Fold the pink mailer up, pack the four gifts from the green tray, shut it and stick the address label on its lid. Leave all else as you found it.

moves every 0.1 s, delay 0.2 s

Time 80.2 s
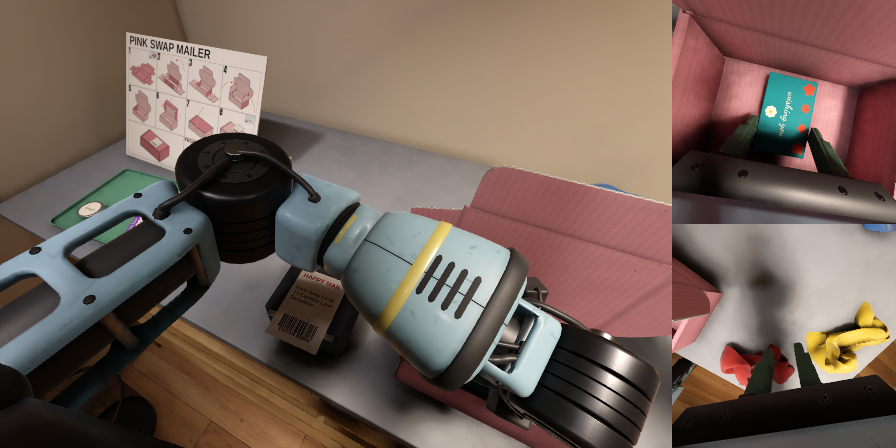C546 R631578282504600508591493541028e646539203 L558612286518592536590500456069e482549304 E514546

hold
hold
hold
L500500500500500500500
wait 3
L500500500500500500513
hold
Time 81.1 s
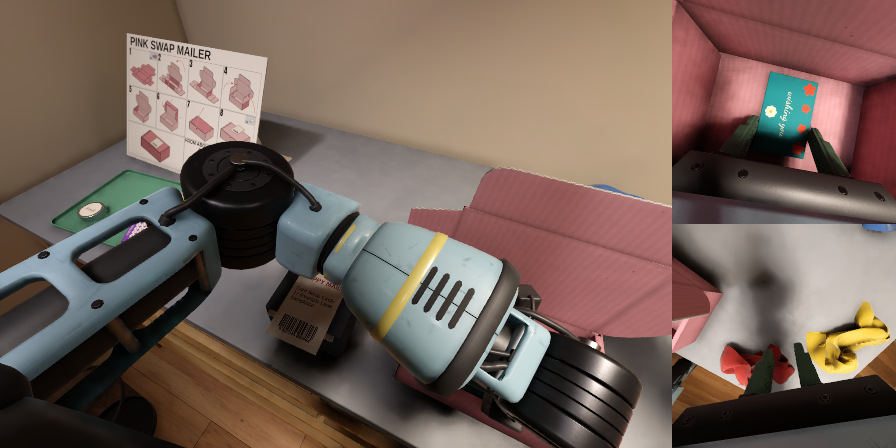C546 R631578282504600508591493541028e646539203 L558614286518591536589500455069e482550304 E514546

hold
hold
L500496500
L500479500
L498459501500499500500
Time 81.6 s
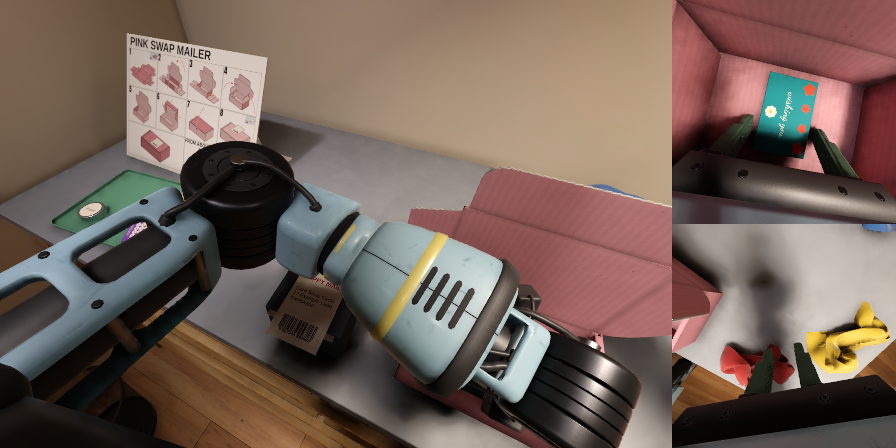C546 R631578282504600508591493541028e646539203 L558614286518591536589500455082e482550304 E514546

L491446507499497500500e489471506
L480445513499494500500e479469510
L465459524498489499500e465477515
L452476532498484499497
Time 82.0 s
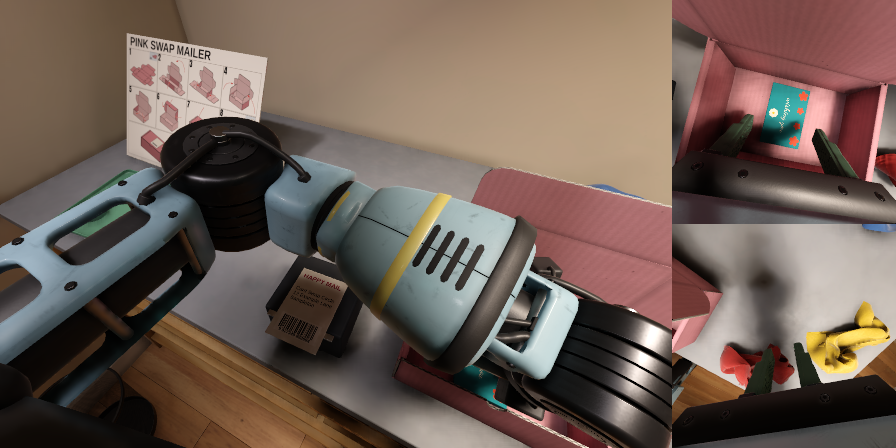C546 R631579282504600508591493541028e646539203 L557599287518592536590499457082e480543306 E514546

L445486537497481499500
L443491537497481499500
L442497537497481500500e443501510
L443501536497481500500e445500505
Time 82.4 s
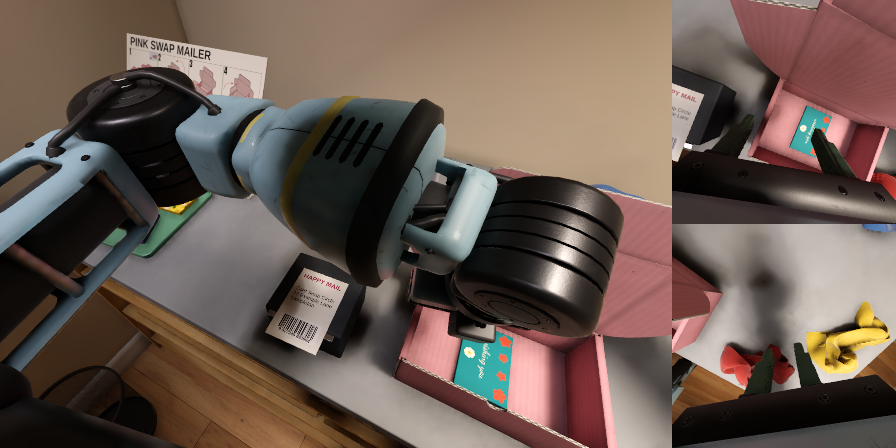C546 R631578282504600508591493541028e646539203 L538586300512592536597497477079e462536313 E514546

L444505536497481500500
L443507537497481499500
L443509537497481499500
L444508536498481499497e448505490
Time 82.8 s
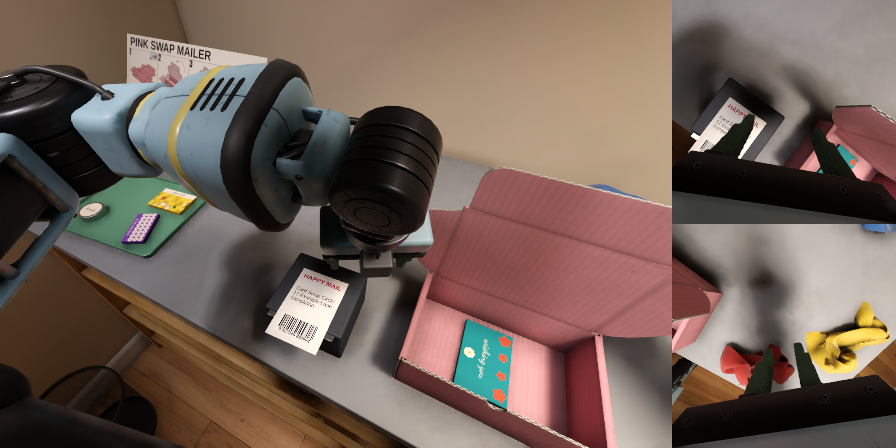C546 R631579282504600508591493541028e646539203 L510586317502594533600495508079e431539315 E514546

L444508536498482499500
L444507536497482499500
L444508535497482500500
L444507535497481500500
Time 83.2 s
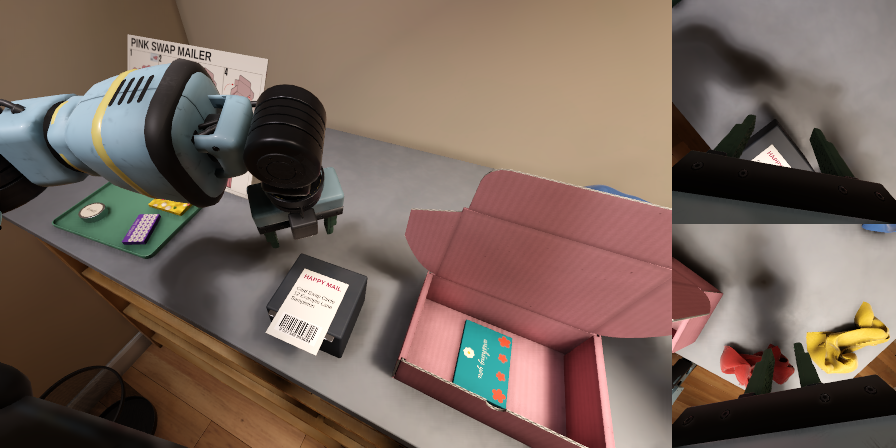C546 R631579282504600508591493541028e646539203 L489590332496595530594494532076e414541311 E514546

L444508536497481499500e471502485
L444508536498482499500e475501486
L444506535498482499497e480502488
L445505535498482499500e486502491
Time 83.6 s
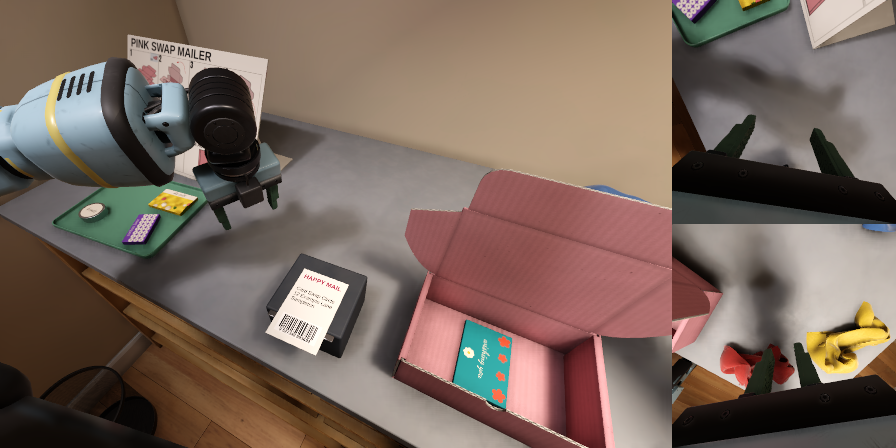C546 R631579282504600508591493541028e646539203 L462593349489597522579495561076e397544303 E514546

L445501536498481499500e490500493
L445498535498481499500e495499496
L445493535497482500500e502497501
L446491535497482500500e509496506
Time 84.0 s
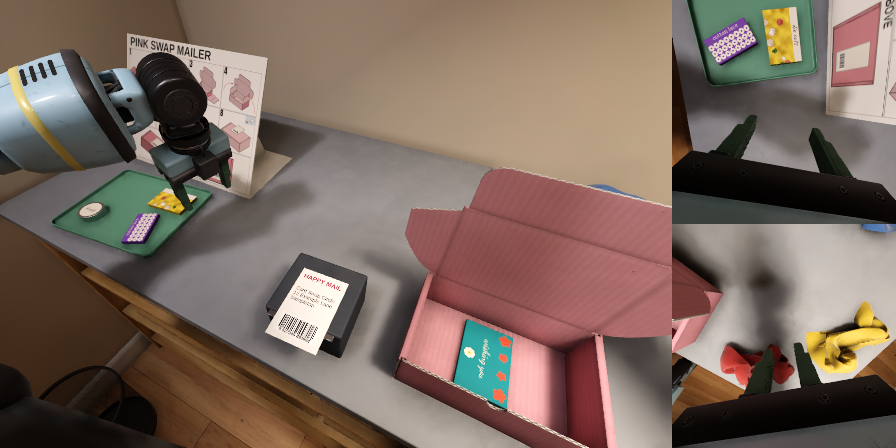C546 R631578282504600508591493541028e646539203 L441594362486598516563496578073e392544300 E514546

L452503532498484499500e512501508
L460516527499487499500e514505509
L476526516500492500500
L492527506500497501500
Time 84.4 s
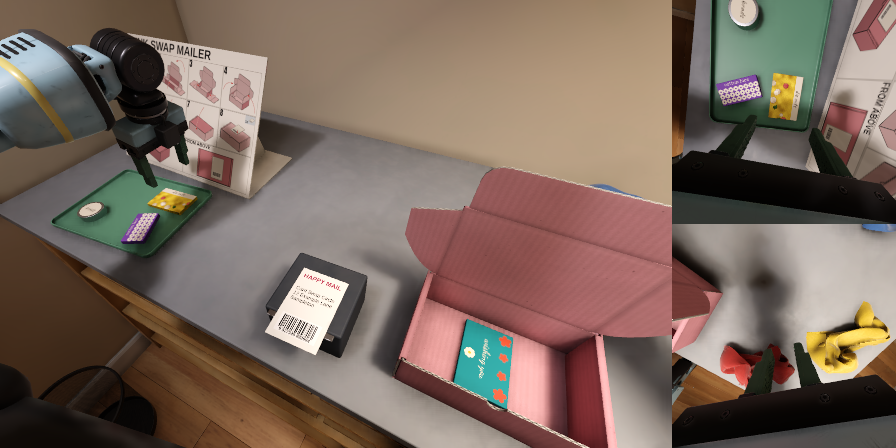C546 R631578282504600508591493541028e646539203 L415594378485599507538499593073e397544303 E514546

L501517501
L502506500
hold
hold
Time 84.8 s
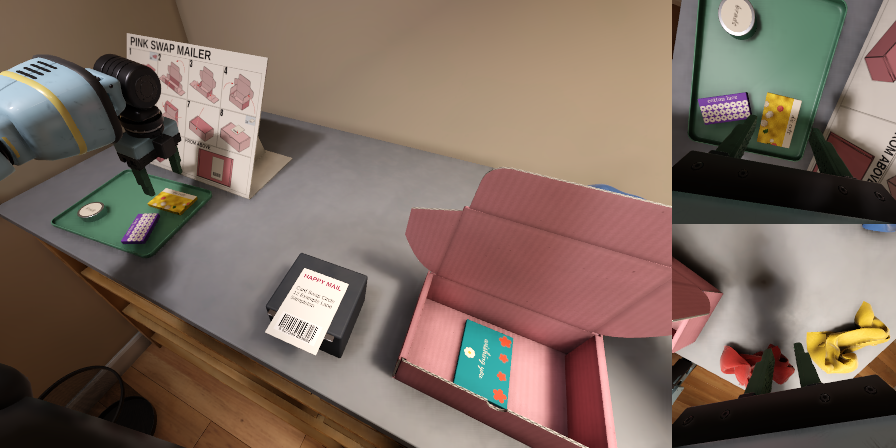C546 R631578282504600508591493541028e646539203 L411603381484599505533500594073e398547304 E514546

L506514496497500491497
L511527492495499484500
L507526494496499488500
L503517498
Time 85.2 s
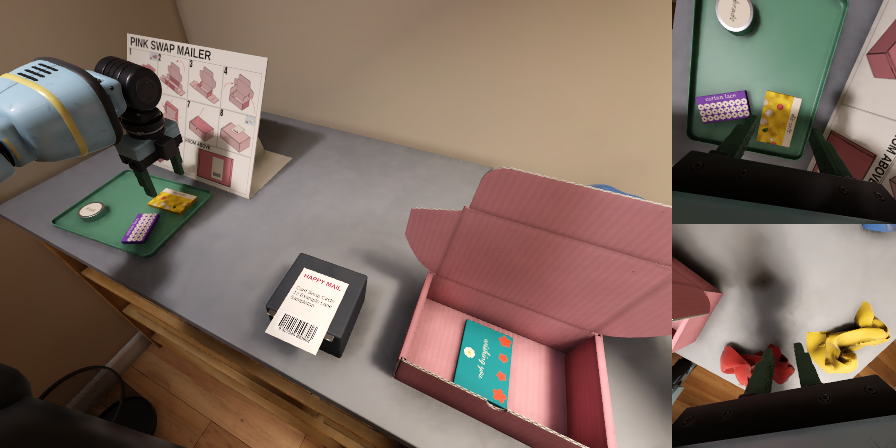C546 R631578282504600508591493541028e646539203 L413605380489599504533500594070e398548304 E514546

L502511500500500499500
L501507500500500499497
L500504500
L499501500500500500497
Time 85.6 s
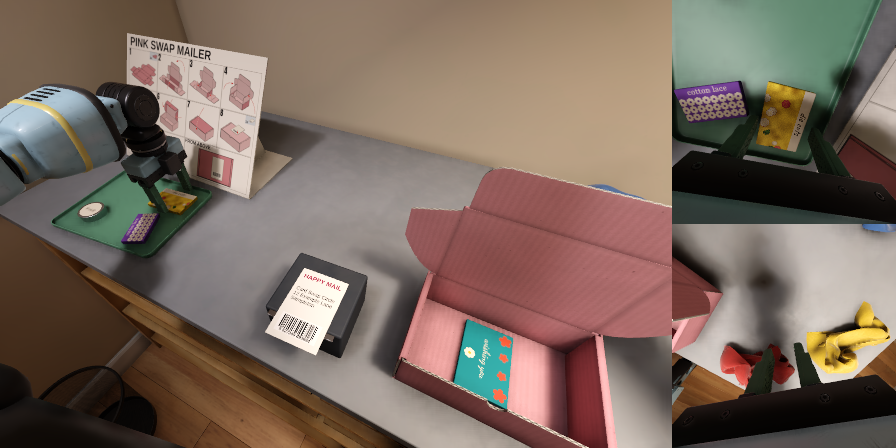C546 R631578282504600508591493541028e646539203 L415614379500600500532500595070e398553303 E514546

L500500500
L500500500500500500497
hold
L500500500500500500497
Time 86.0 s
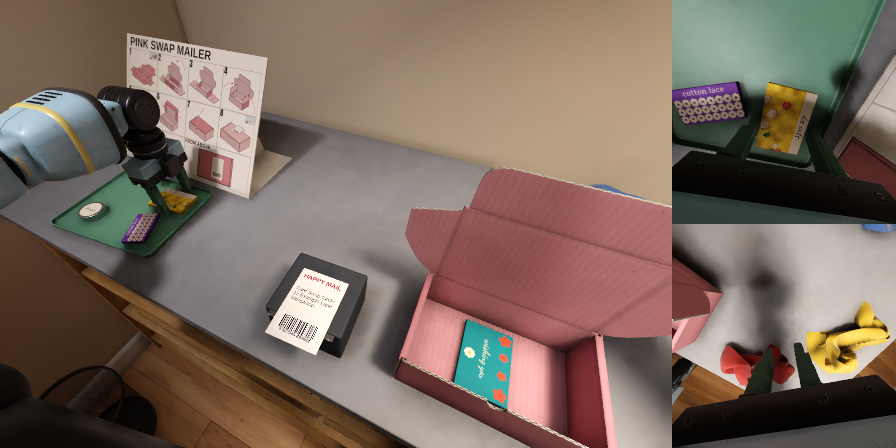C546 R631578282504600508591493541028e646539203 L415615379500600500532500595064e398553303 E514546

hold
L500500500500500500497
hold
L500500500500500500497
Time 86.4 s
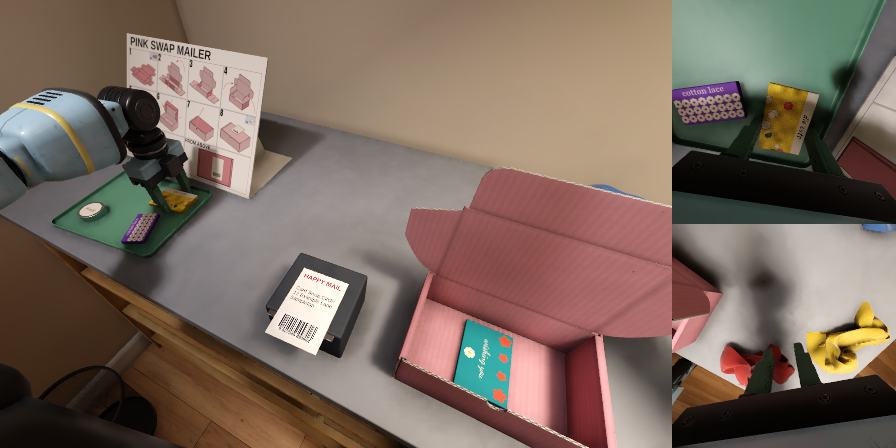C546 R631578282504600508591493541028e646539203 L415615379500600500532500595059e398553303 E514546

L500499500500500500497
L500499500500500500497
L500500500500500500497
L500500500500500500497
L500500500500500500497
L500497500500500500497
L500487500500500500497
L501473500500500500497
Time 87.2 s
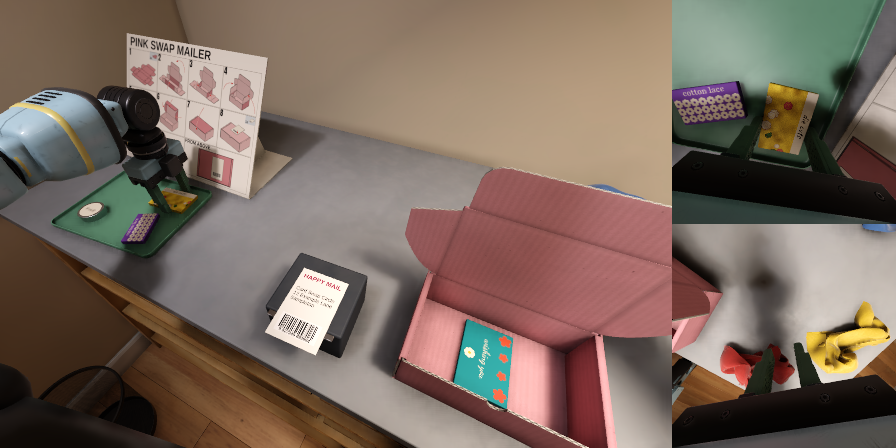C546 R631578282504600508591493541028e646539203 L415615379500600500532500595059e398553303 E514546

L504455498500500500497e496479499
L511446492500501500497e493476497
L527460480500509500497e489484494
L543482468500517500497e487495492
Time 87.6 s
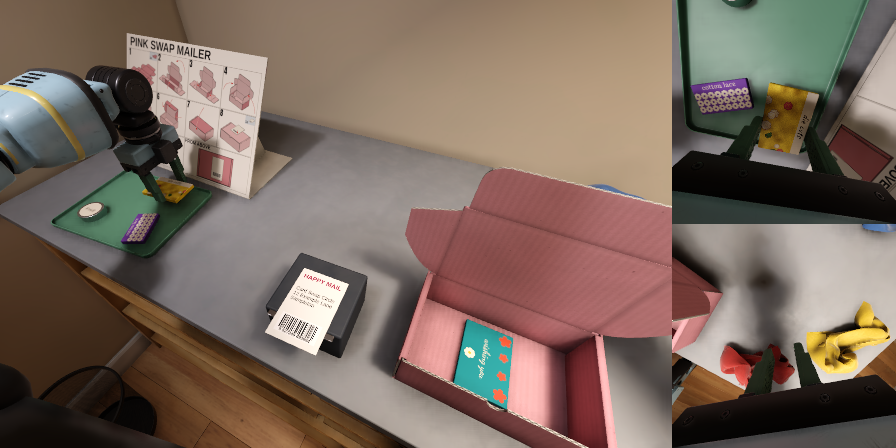C546 R631578282504600508591493541028e647539203 L415603378500600500532500595059e397548303 E514546

L552499462499520500497e490501493
L554506459499520500497e495503497
L555505457499520500497e500504500
L555499456499520500497e503501502
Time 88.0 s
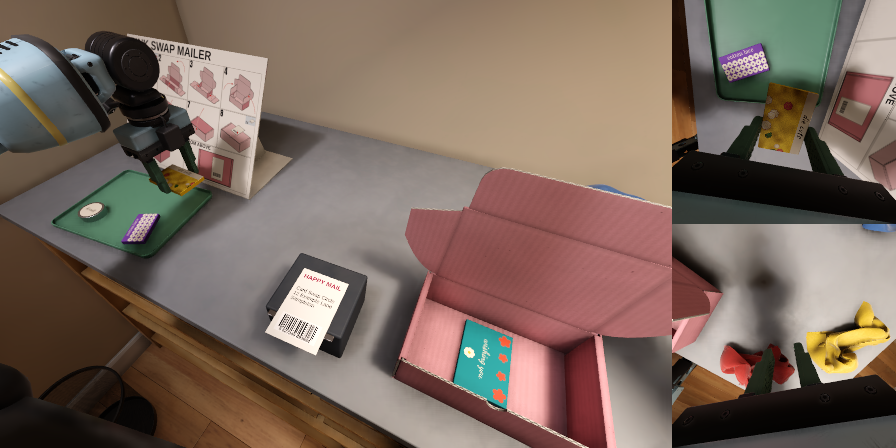C546 R631579282504600508591493541028e647539203 L431593367500600501551499586059e392544300 E514546

L556495456499520499497e510498507
L555493456499520499497e515498510
L555490456500520499497e519496512
L555491456499520500500e525497515
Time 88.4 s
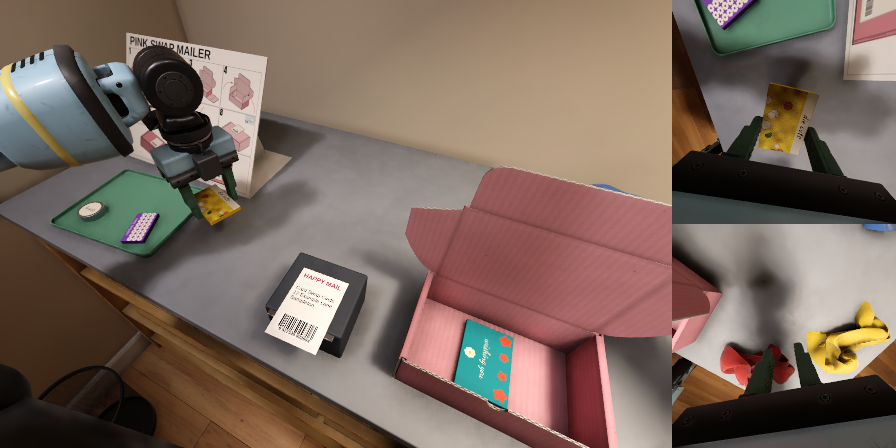C546 R631578282504600508591493541028e646539203 L454592348500600500573500568059e393544301 E514546

L556491457499519500500e534497518
L556493458499519500500e538497518
L557495460500520499500e544495517
L558497462500520499500
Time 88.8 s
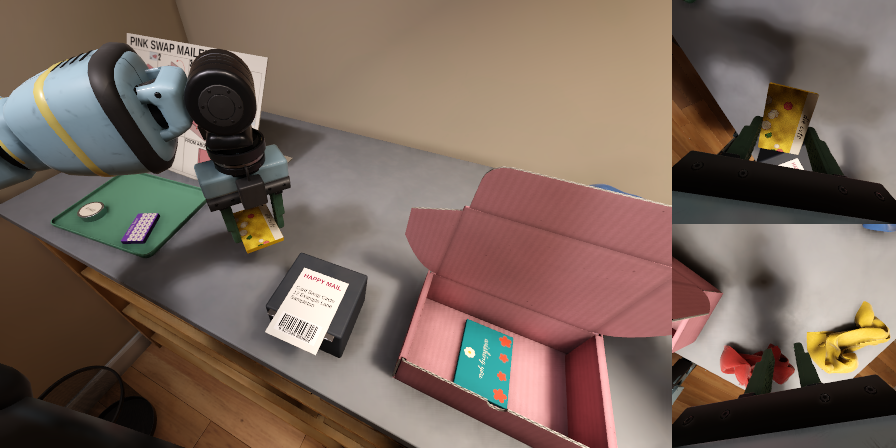C546 R631578282504600508591493541028e646539203 L478588329500600500590500544059e404543307 E514546

L559498462500520500500
L559499462499520500500
L560498464499520500500
L560498466500519499497e563495500
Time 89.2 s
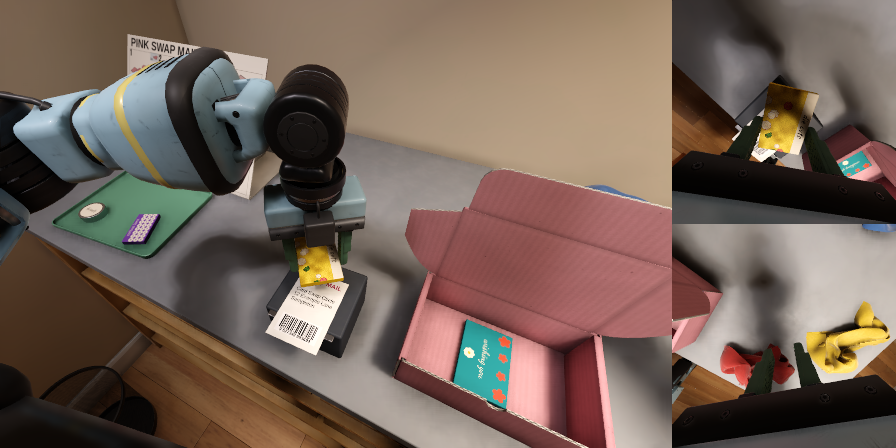C546 R631579282504600508591493541028e647539203 L503587312500600500599500515059e426542314 E514546

L562498469500519499497e566494494
L563498473500519500497e567495488
L565500476500520500497e566497482
L564506479500520499497e560499478
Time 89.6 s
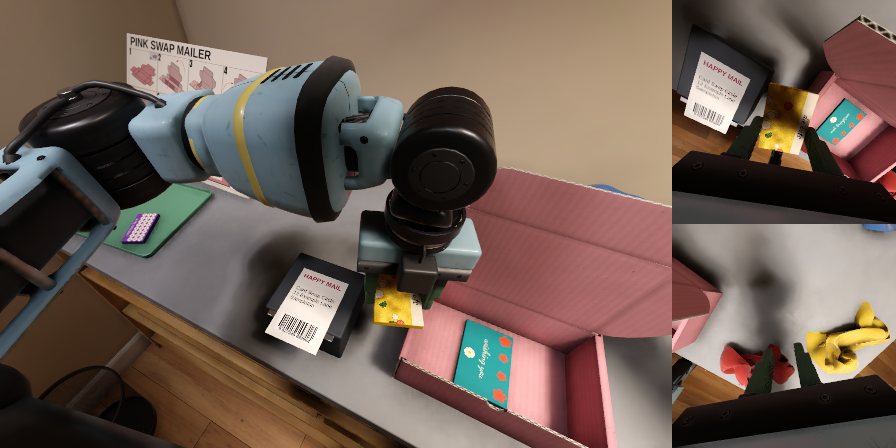C546 R631578282504600508591493541028e646539203 L529586297500600500599500486059e454540315 E514546

L550525484500515499497e547512480
L533546490500509499497e529525486
L516554497500504499500e512528493
L505550501
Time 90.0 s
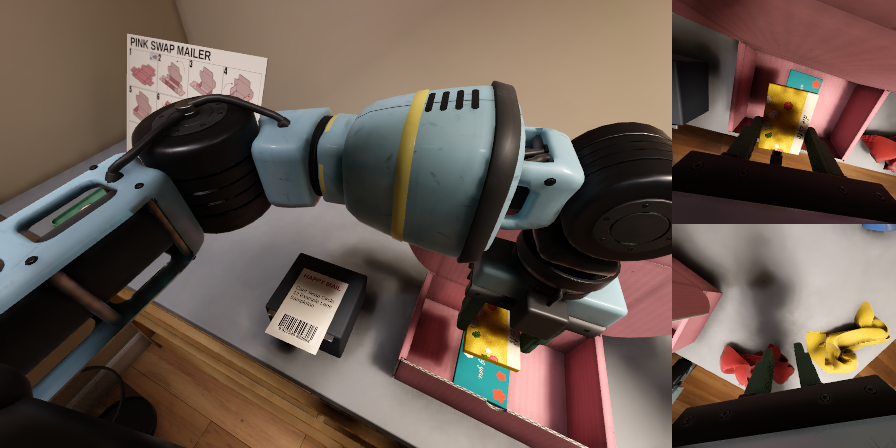C546 R631579282504600508591493541028e646539203 L554590288499600500592501460059e479541306 E514546

L499538502
L499524501
L499512501
hold
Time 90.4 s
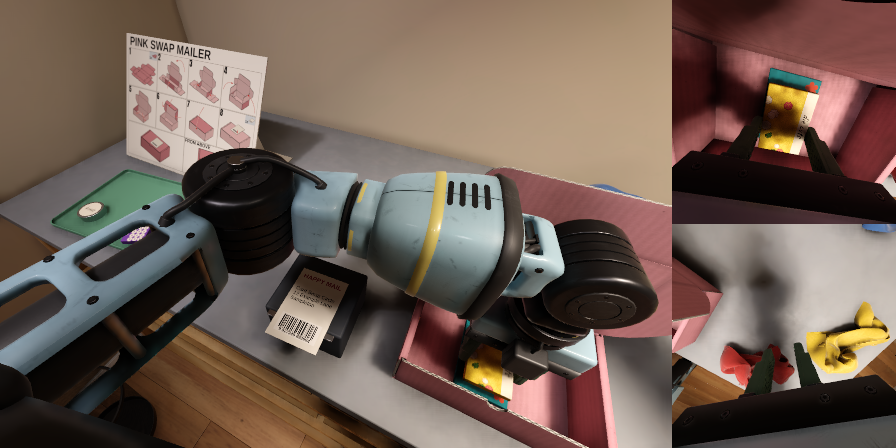C546 R631578282504600508591493541028e646539203 L559610287500600499590500456059e483552304 E514546

hold
L500500500
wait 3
L500500500500500500513
hold
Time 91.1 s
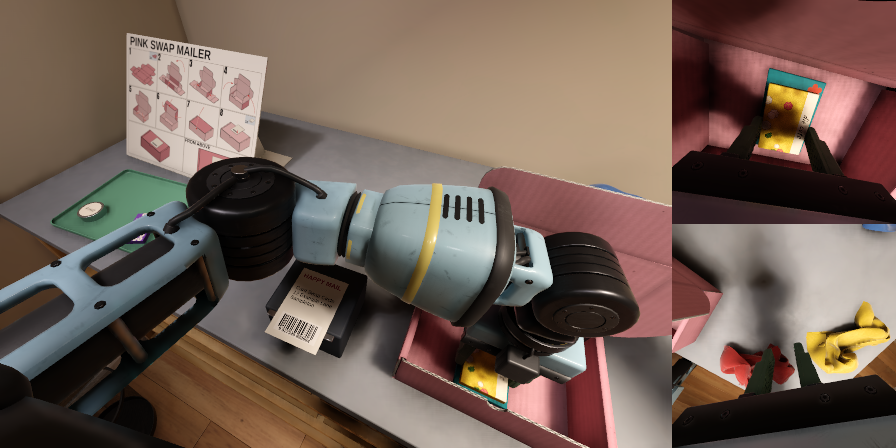C546 R631578282504600508591493541028e646539203 L559613287500600500590500457059e483553304 E514546

hold
hold
L500494500
L499475500
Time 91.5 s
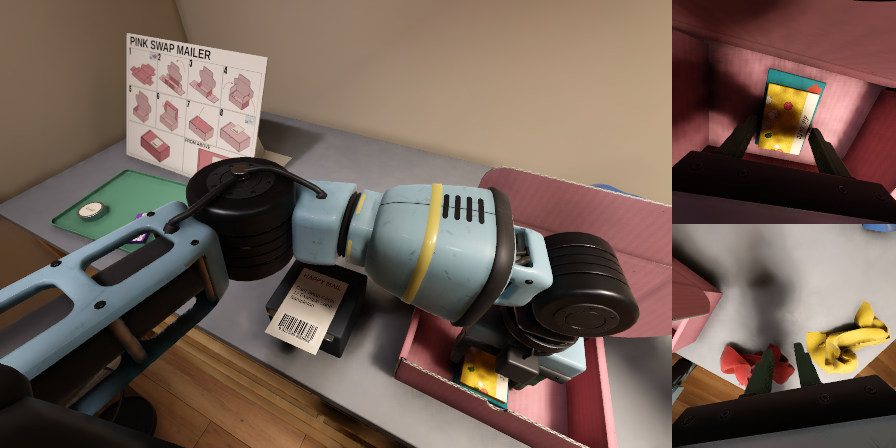C546 R631578282504600508591493541028e646539203 L559613287500600500590500457072e483553304 E514546

L496456502
L487447507500499500500
L474451512500498500500e476472513
L459465519500496500500
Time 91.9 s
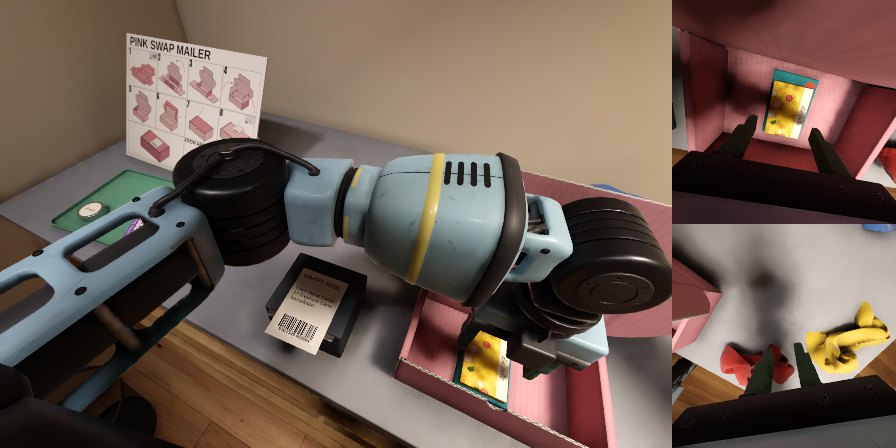C546 R631578282504600508591493541028e646539203 L556597288500600500590500457072e480546306 E514546

L447479524500495500497
L442488527500494501500
L441493527499495501500
L441498527499495501500e438500509
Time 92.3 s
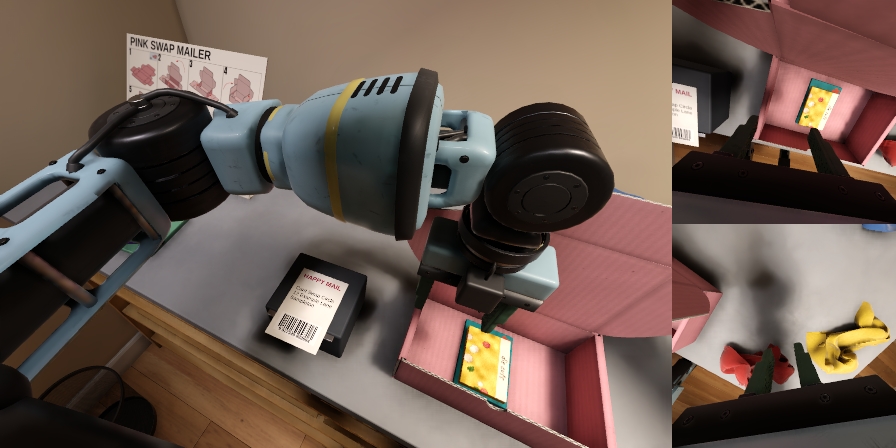C546 R631578282504600508591493541028e646539203 L538586296501600500593499462069e466541312 E514546

L441503527500494500500e438501504
L441506527500494500500
L441508527499495501497
L441508527500495501500
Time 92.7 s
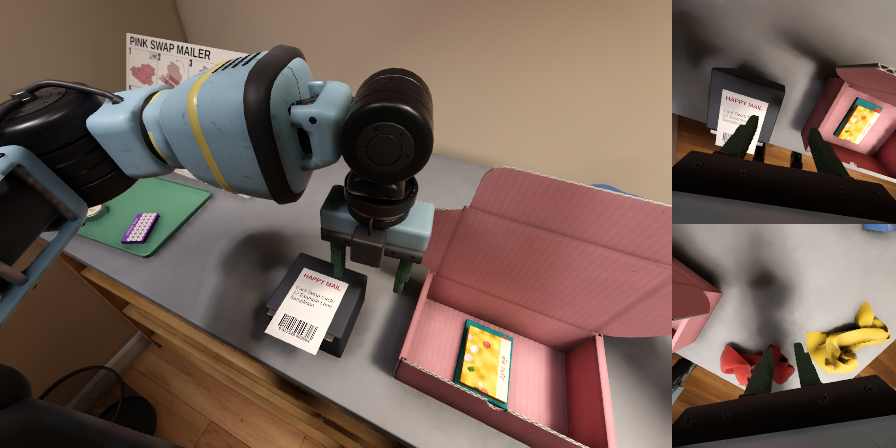C546 R631578282504600508591493541028e646539203 L513586308501600500595499470069e440541316 E514546

L441507527500495501500
L441506527500495500500e445502481
L441504527500495500500e451500479
L441502527500494501500e454500477
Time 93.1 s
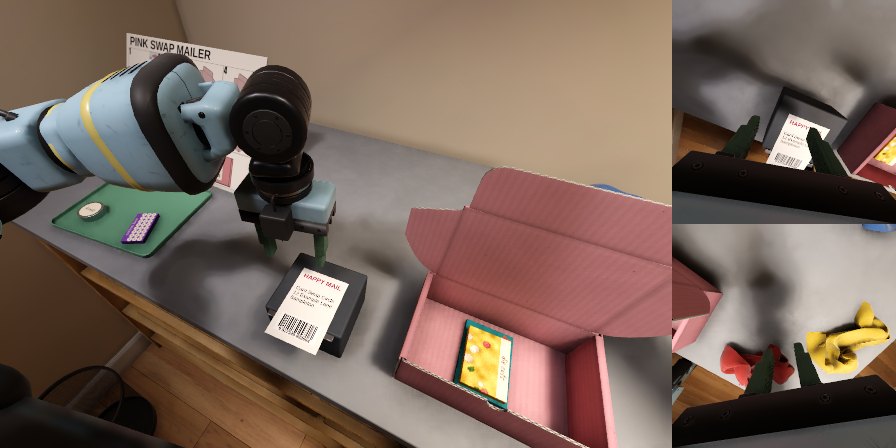C546 R631578282504600508591493541028e646539203 L488589320501600500597499477066e414544311 E514546

L441501527500494501497e460501476
L442500527500495500500e465500476
L441500527500495500500e467499475
L440500527500495500500e473500477
